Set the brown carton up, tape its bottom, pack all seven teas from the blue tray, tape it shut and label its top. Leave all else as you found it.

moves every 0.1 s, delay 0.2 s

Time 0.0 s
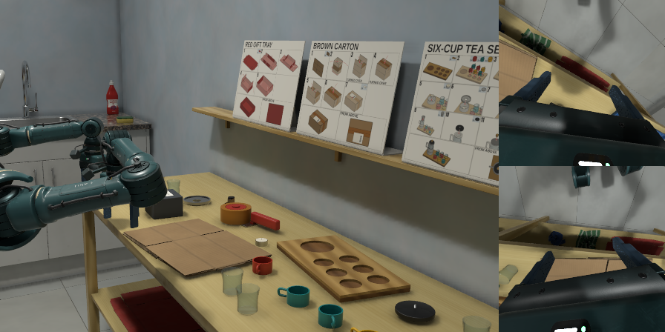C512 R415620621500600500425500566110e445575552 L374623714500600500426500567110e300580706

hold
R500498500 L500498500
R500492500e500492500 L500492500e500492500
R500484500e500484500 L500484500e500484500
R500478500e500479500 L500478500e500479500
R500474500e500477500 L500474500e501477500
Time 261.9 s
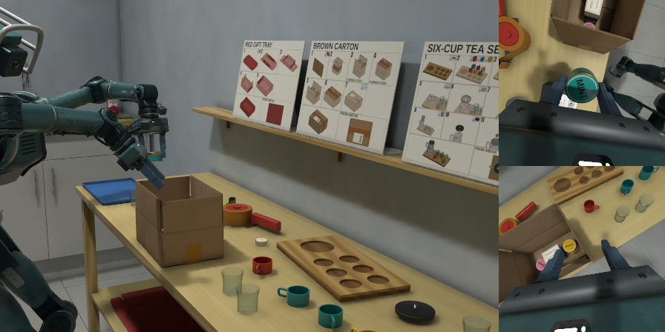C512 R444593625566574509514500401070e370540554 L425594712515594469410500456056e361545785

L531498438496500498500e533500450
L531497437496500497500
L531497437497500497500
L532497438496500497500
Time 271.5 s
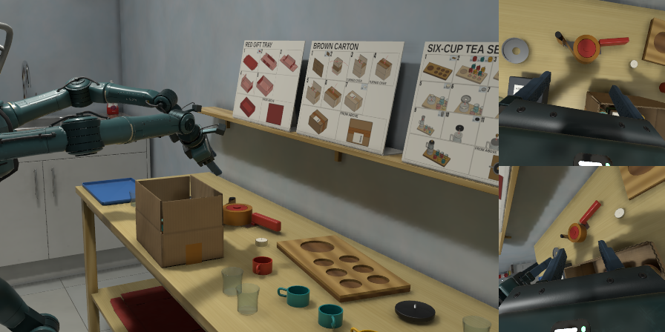C512 R476590666538566564529558423060e408553574 L459594715544588516535500406110e362542725

B490464513
B491465513
B492466512
B492468511
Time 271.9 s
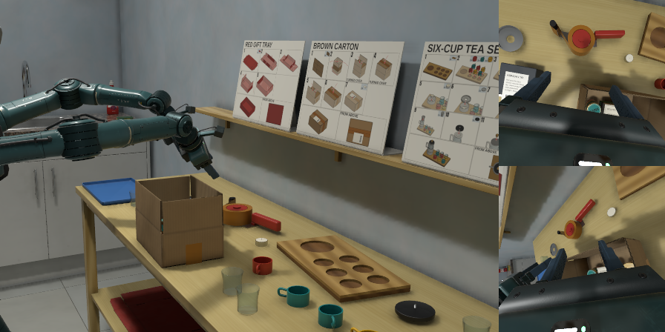C512 R475590656536566566532558425060e409553561 L455594704544588518539500408110e358542711

B492471510
B493474509
B494476509
B495479508
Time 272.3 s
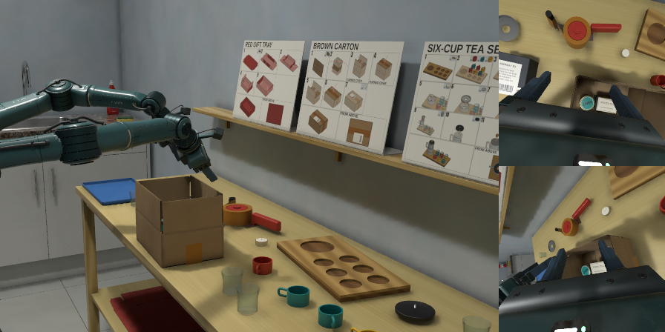C512 R473590648534566567534558426060e412553550 L453594695543588520542500409110e355542698

B495483506
B496486505
B497490504
B498493502
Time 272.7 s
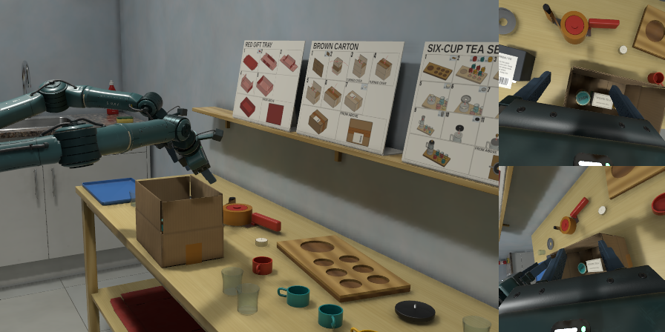C512 R473590643532566568536558426060e413553543 L451594690543588520544500410110e353542690

hold
hold
hold
hold
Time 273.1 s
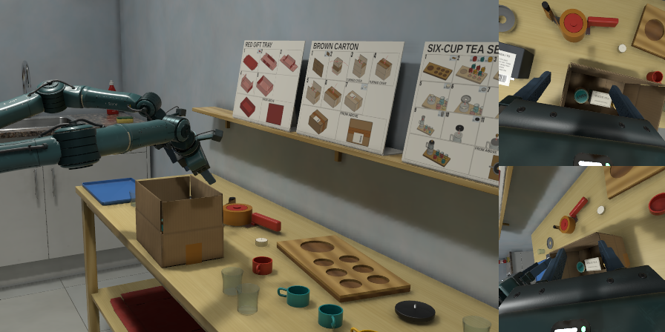C512 R473590641532566568536558427060e414553540 L451594688543588521544500410110e353542687

hold
hold
R500503500e500503500 L500503500e500503500
R500510500e500510500 L500510500e500510500
R500518500e500518500 L500518500e500518500
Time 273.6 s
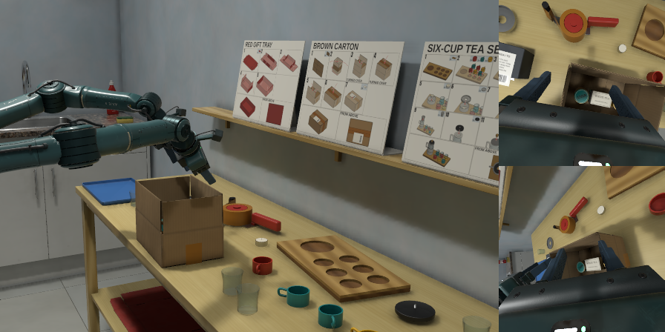C512 R473590641532566568536558427060e414553541 L451594688543588521544500410110e353542687

R500524500e500523500 L500524500e500522500
R500528500e500525500 L500528500e500525501
R500526500e500524500 L500526500e500524501
R500523500e500522500 L500523501e500522500
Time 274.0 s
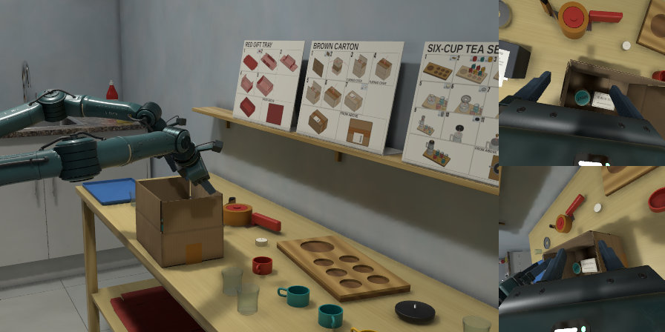C512 R473599641532566568536558427060e414560541 L451603688542588521544500410110e353549687

R500520500e500521500 L500521500e500521500
R500520500e500521500 L500520500e500521500
R500520500e500521500 L500521500e500521500
R500518500e500520500 L500518500e500520500
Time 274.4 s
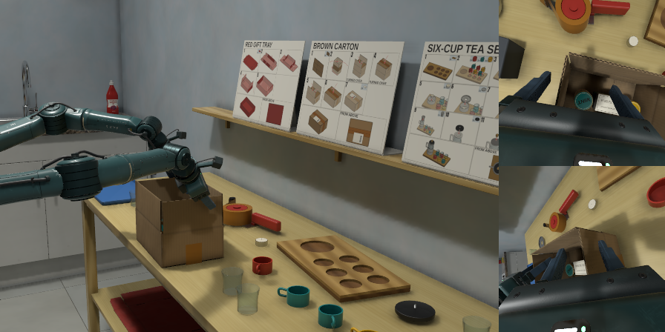C512 R473609641532566568536558427060e414570540 L451613688543588521544500410110e353559687

R500511500e499514500 L500511500e500515499
hold
hold
L500499500
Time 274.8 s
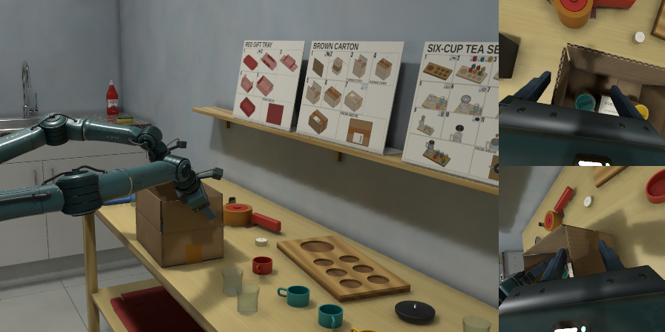C512 R473615641532566568536558427060e414578540 L451619688542588521544500410110e353567687

hold
hold
R489498502492500497513 L501497498501500498500
R479496503483499494526 L503493495502500495500
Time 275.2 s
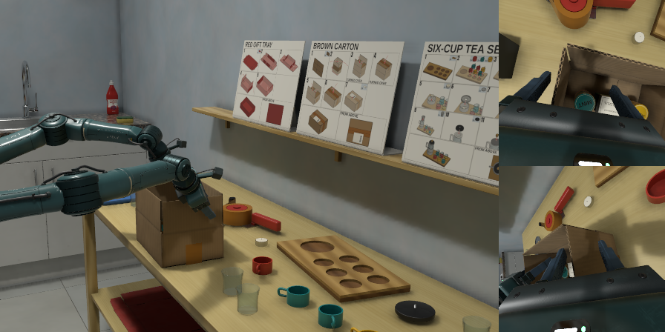C512 R473615641532566568536558427060e414578541 L451619688543588521544500410110e353567687

R474493503480499492500 L503490495503500494500
R475494502479499492529 L503491495503499495500
R476494502479499492500 L504491495503499495500
R475493502480499492521 L504491495503500495500
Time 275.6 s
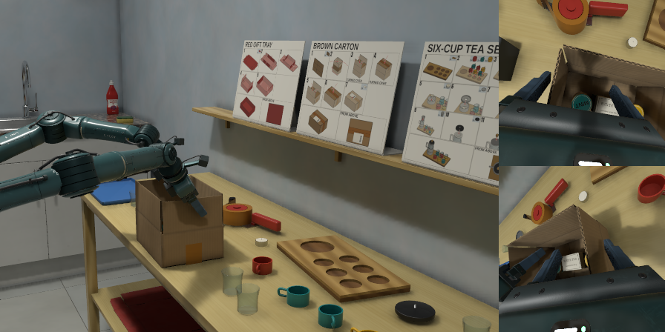C512 R464613642538577551542536416084e411569544 L452616687548585524545500410110e351565687

R474494500482499493500 L505492497502500495500
R474495497485499494500 L507493499502500496500
R470497492491500497500 L511496502
R468499487497500499500 L513498505501500499500
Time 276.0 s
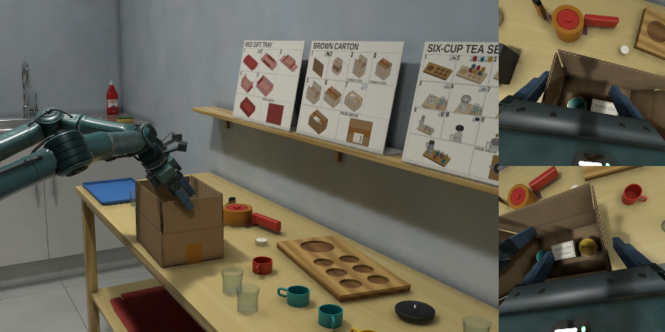C512 R453610642547583529545506411110e405559553 L454612685554580527545500411110e351563687

R475500487 L515500507
R482501491 L516500507
R487501494 L516500508
R488501494 L514501507
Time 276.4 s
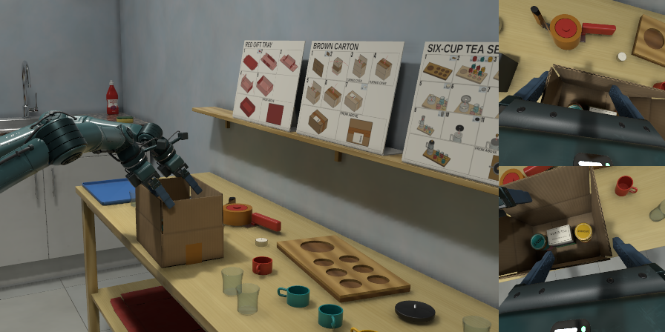C512 R442610637549584525546500411110e403552550 L459611687555579528545500411110e354565684

R492501496 L509501505
R500501500 L502501502
R517500509 L490500496
R533501516500499501497 L479501491
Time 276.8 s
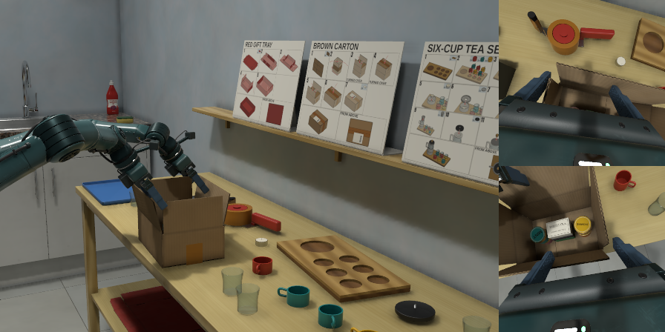C512 R438610635549584525545500411110e403550547 L464611689555579527545500410110e359568680

R538504516505500502496 L479504492499499501500
R537504511511500504500 L484506495498499503500
R537505504516500506497 L490507498498500505500
R535507501520500507500 L494509501497500506500
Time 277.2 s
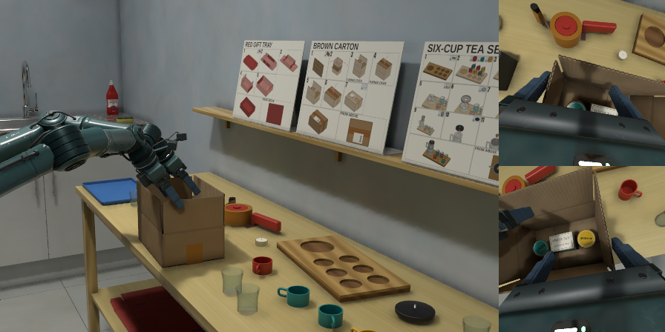C512 R451611641547584529545506411106e404556552 L457612686554580527545500411110e353565685

R534507500521500508497 L496510502497500506500
R533506499521501508500 L496510502497500506500
R533506499521501508497 L496510502497500506500
R531505499520500507500 L497509503497500505500
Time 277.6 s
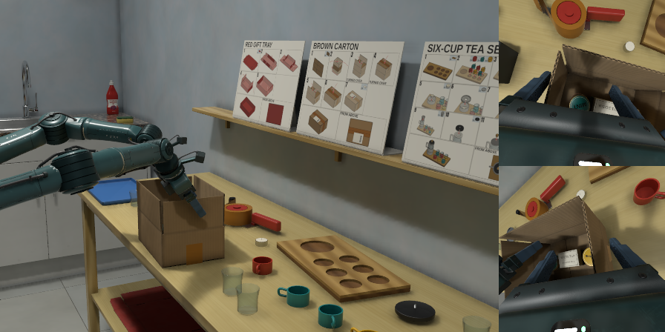C512 R466613642537577552542536417100e410568547 L454616686547585524545500411110e353566685

R520503499513500504497 L498506502498500503500
R506501499
R500499500501500500497
hold
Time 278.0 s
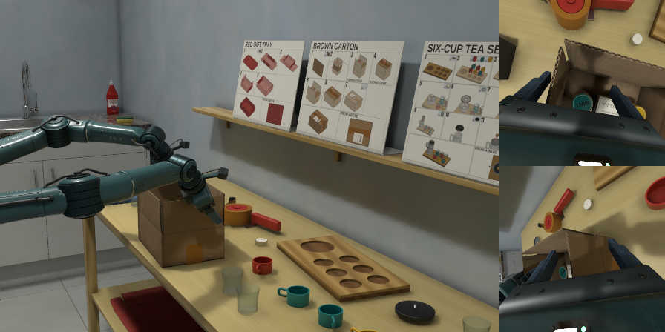C512 R476615641531566568538557427094e414580543 L453619687542588521545499411110e355568685

R500501500500501500497
hold
R500499500499500500497
hold
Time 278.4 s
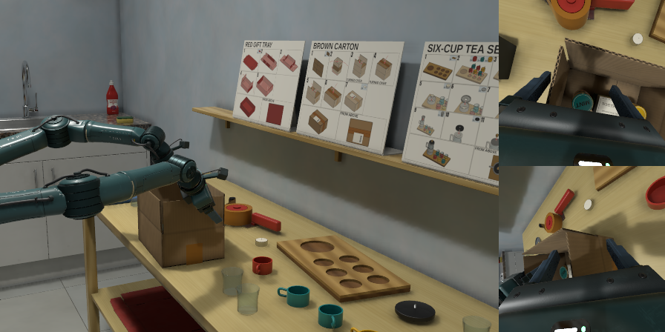C512 R476615641531566568537558427088e414580543 L453619687542588521545500411110e355568685

R500500501500500500497
hold
R500501500500500500497
hold
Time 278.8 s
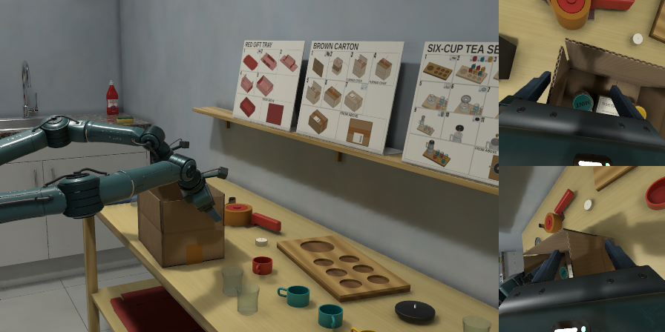C512 R476615642531566568537557427082e414580543 L453619687542588521545500411110e355568685

R500500499500500500497
hold
R500500500500500500497
hold
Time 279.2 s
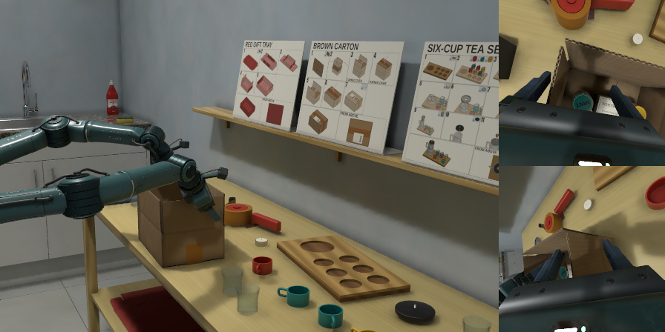C512 R476615641531566568537557427076e414580543 L453619687542588521545500411110e355568685

R500500500500500500497
R500500500
R500500500500500500497
hold
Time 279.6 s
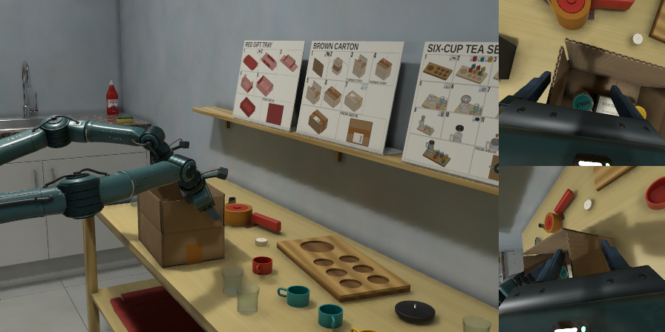C512 R476615641531566568537557427070e414580543 L453619687542588521545500411110e355568685

R500500500500500500497
hold
R500500500500500500497
R498500502501501500500 L503500496
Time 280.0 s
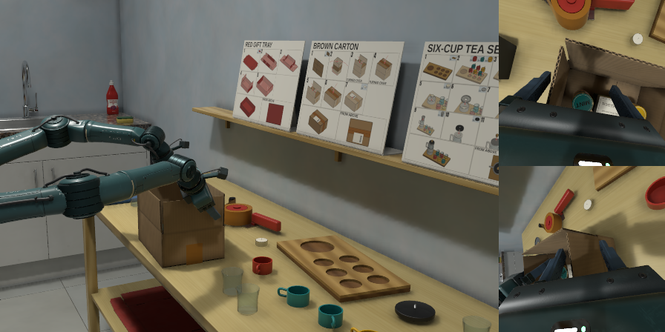C512 R476615641531566568537557427064e414580543 L453619687542588521545500411110e355568685

R494499506501502500500 L508499490500502500500
R492499510504502501500 L510499485498503500500
R491498513509501501500 L509498484496502498500
R493501513512501501500 L507498484494501497500
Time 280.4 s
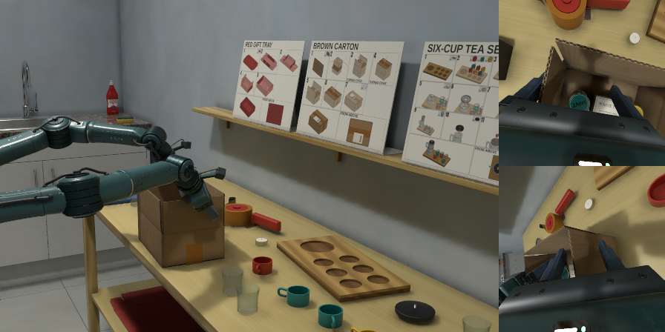C512 R474615643532565568536558427061e414580543 L455619685543588520544499410110e356568683

R492503514513500502497 L508500483493501496500
R491507515514499503500 L508502481493501496500
R492510514514499503496 L508505481492501496500
R493513512511498503500 L508508481492501496500
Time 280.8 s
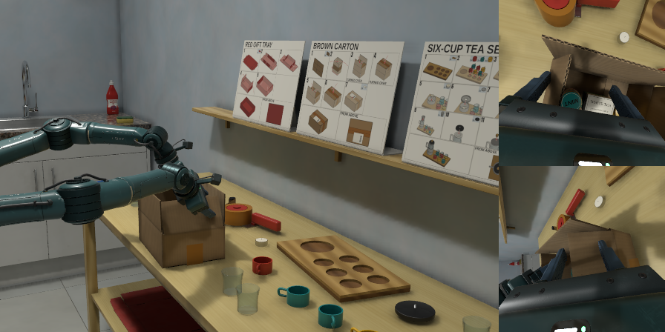C512 R472615647533554577533570437059e414582540 L457618680546588514543492410110e357570682

R493516510507497502500 L506510484492501497500
R494519509503496502497 L505512487492501497500
R496520506501496502500 L504511491493501497500
R497518504501497501497 L503509493
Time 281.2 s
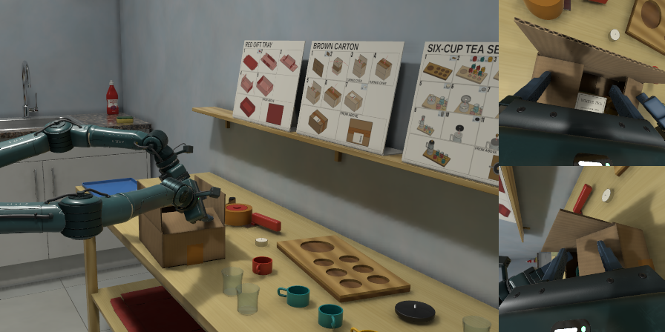C512 R471619650531544584533578447054e415590539 L459621675549587506542482411110e358572682

R497514503500498501500 L503506494
R498512503500498502497 L503505493
R498511502 L504504492
R498511502500499502497 L504504492
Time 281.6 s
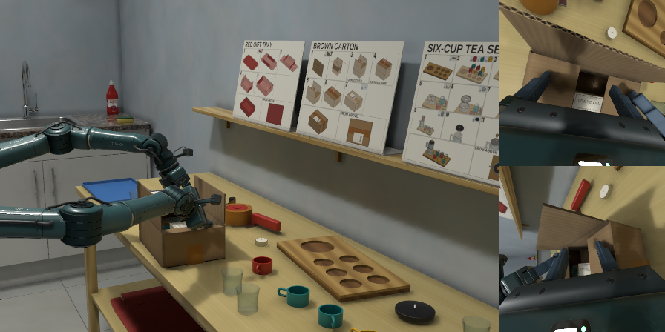C512 R470623650529544585534578448047e415594539 L460622674551586503542479412110e358573683

R499511501 L504504492498500500500
R499511501499499501497 L504504491499500501500
R499512501 L505504490500501501500
R499511501499499501497 L506505490502501501500
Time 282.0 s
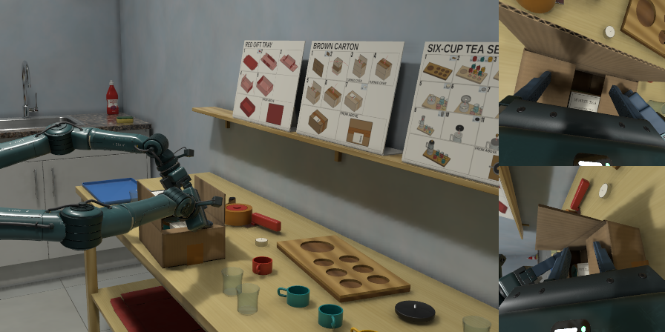C512 R471624650528543586534579449039e415596539 L461622672551586504542479412110e359573682

R499512500 L506506490503500502500
R499511501499499502497 L506507491504500502500
L507508494506500503500
R498509502499499502497 L507510496508500504500
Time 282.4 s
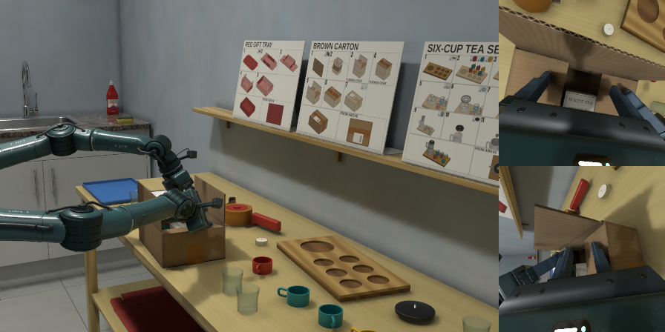C512 R471625649528543586535579449031e414597539 L463623668548587508542485411110e362573677

L507511498509500505500
R498508502499499501497 L506508499507501503500
L504505500503501501500
R498507503499500501497
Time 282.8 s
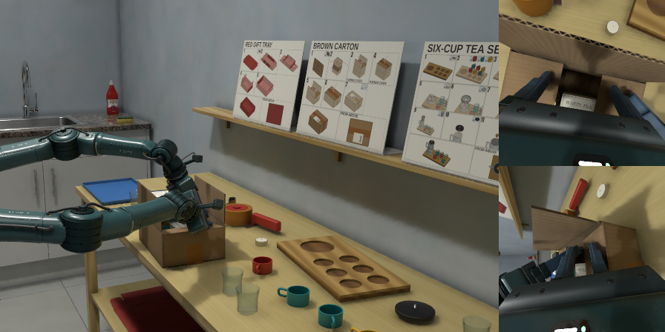C512 R471625649528543586534579449024e414597539 L465626667543588519543499410110e367575669

hold
R497506503499499501497
hold
R498505502499499501497 L501502501500500500500
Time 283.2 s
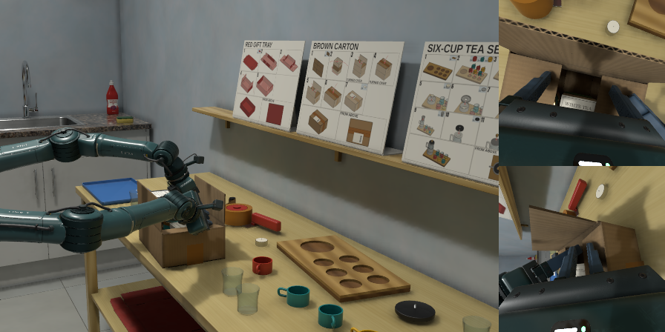C512 R471626649528543585534579449017e414597539 L466627667543588520542500409110e368575666

R497501497499498499500
R492488482498496491500
R488477467495494484500e503474455
R485469463494495482500
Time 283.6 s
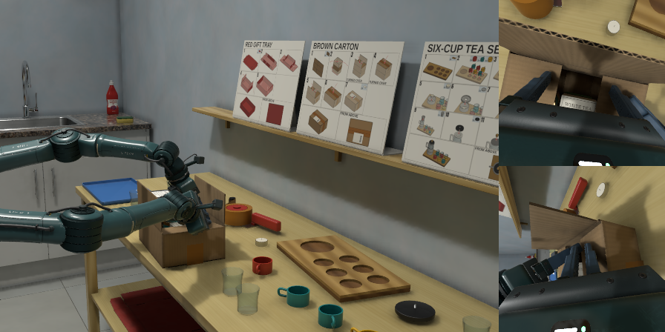C512 R470625648528543586537578449013e415597538 L466627667542588520543501410110e368575666

R483470470493498483512
R483477482492502486500e495464478
R484481491493505489500e496478489
R484483495493507491512
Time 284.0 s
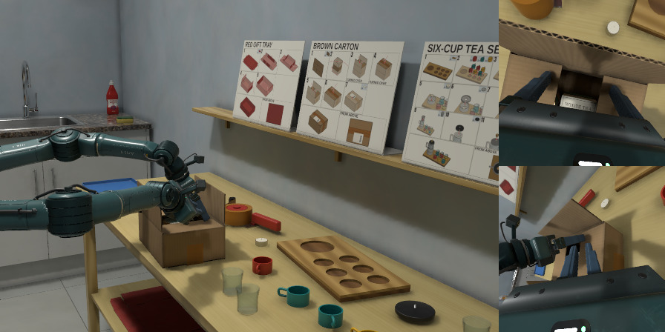C512 R463612634537543582558558443024e414579519 L466627667543588520543500410110e368575666

R481479496492510488500
R475475498490512485516
R473476504491513482500
R472481512493513480521
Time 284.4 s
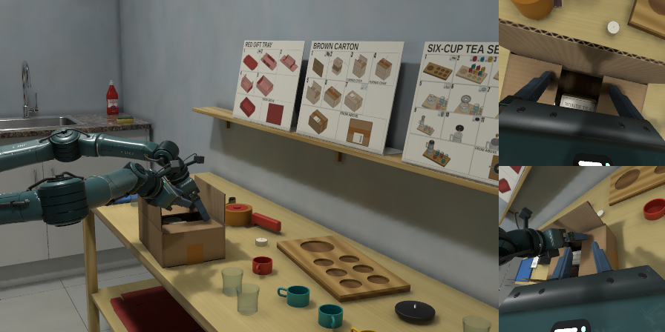C512 R454603632555544571558540429045e413574518 L466627667543588520543500410110e368575666

R473489521496513479500e500491545
R473495529497512478522
R472499533498511477500
R472500534499511477515e486498568
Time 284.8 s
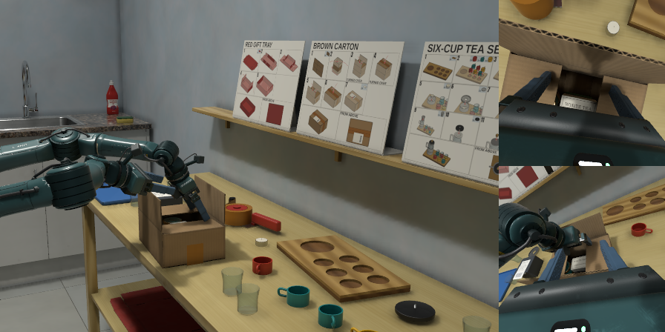C512 R443598638576531557554520418070e413571529 L466627667543588520543500410110e368575666

R476503530499509480500e478488564
R482506524499507484500e475487554
R493513515500505490500e481495537
R501520508500502496500e489502522
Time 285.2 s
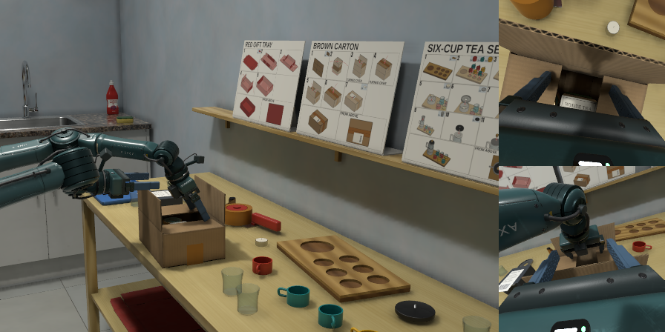C512 R432598651589505545545503411090e407569557 L466627667543588520543500410110e368575666

R505517503e496503509
hold
R501506500 L500503500
hold
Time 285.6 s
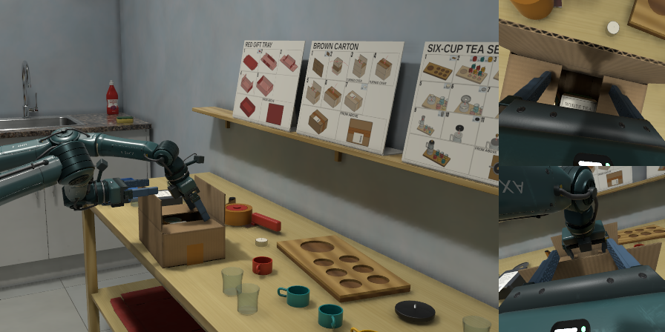C512 R431603655590498543543500409090e402568568 L466626667543588520543500410110e368575666

R501506500
R508508503498500504500e499498500
R517510508496500508500e497494501
R523513510495500510500e498496501
R524517510495500511500e501504501
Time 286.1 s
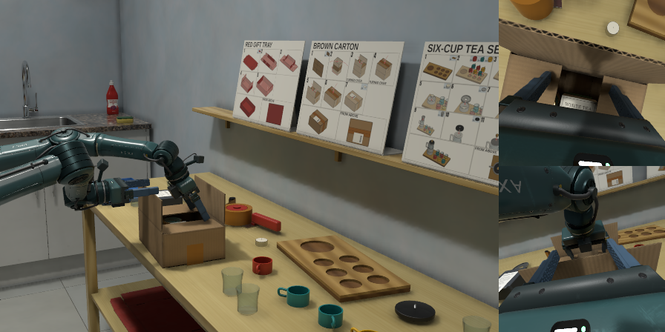C512 R433603655591499543543500409090e401567568 L466626667543588520543500410110e368575667

R523520510495500512500e503509500 L502498501
R522524509494500514500e503510500 L504489502500501500500
R520528509493500515500e502511502 L504476502501504497500
R518531508493500515500e501513504 L502464501502507494497
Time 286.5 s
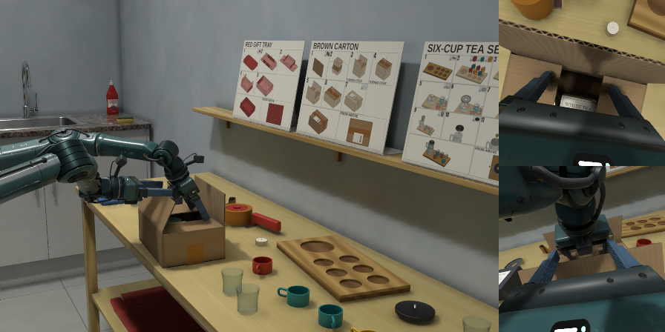C512 R443608660589516542542500409090e401568569 L466625667543588520542500409110e368575666

R514533506494500515500 L499458500502510493500
R510534504494500514500 L497460499502512492497
R507536503494500513500 L499468499503510492500e484481516
R504536502495499512500 L502477501503507491497
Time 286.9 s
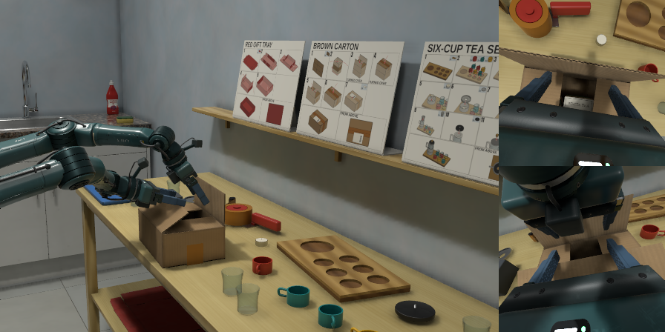C512 R450617664585534540542500409089e401572570 L466612667551584518534500406107e364568670

R501517501498499506500 L503488501501504494500
R499490500501500497500 L502496502500501497497
R495473498504500492500 L501500500
R491469496505500489500 L500500500500500500497
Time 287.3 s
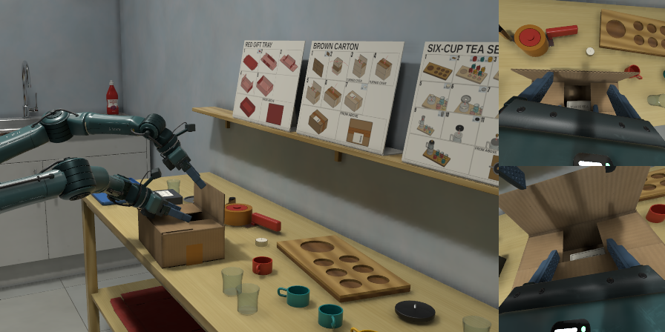C512 R452628664580547538543500410089e401578572 L466601667562577515523500403102e359562676

R486469494506500487500e499480493 L500500500
R483472492506500487500 L500500500500500500497
R483472493505499489500 L500501500
R486472494504499493500 L500501500500500500497
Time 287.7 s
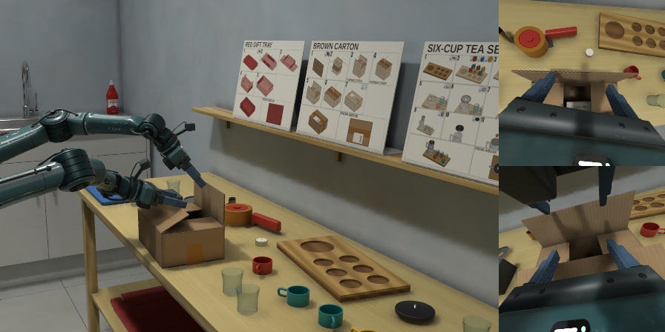C512 R449615663586531540542500409090e401571570 L467601667563576515523500403096e359562676

R483479491500500502500
R473492488494500512500 L500500500
R466503485491500519500e499481488
R463510484490500521500e499485489
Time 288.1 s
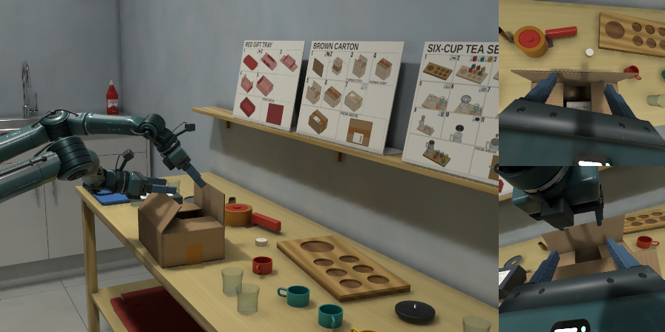C512 R442604659588522542543500410090e401564567 L467601667563576514523500403090e359562676

R467521485492500518500e502496493 L504500502502496495500
R473532488494500513500e504506498 L509499505505491488500
R480541491496500508500e505515503 L512498506506487483500
R484547493498500505500e504519507 L512497506507486480500
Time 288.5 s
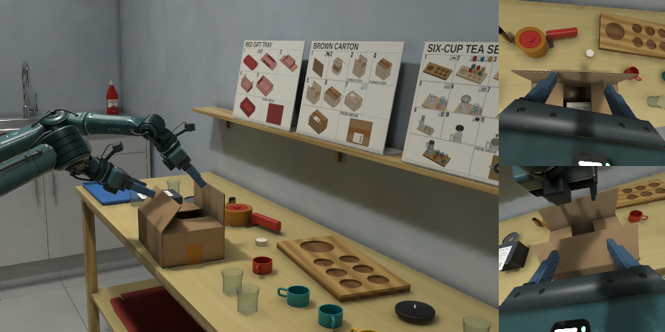C512 R427608653579549537543500410090e401558562 L467601668565575517525500403090e359562676

R490535495 L509497503505490485500
R496515498 L504498501
hold
hold
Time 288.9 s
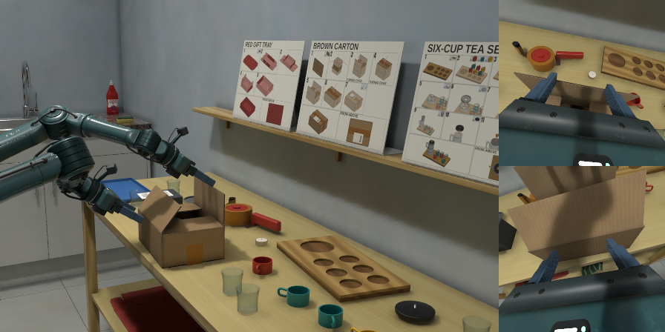C512 R420625649574557535543500410090e403565564 L472601669576556535541500409090e359560674

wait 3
R501499500
hold
hold
R506510503499501500500 L512506503
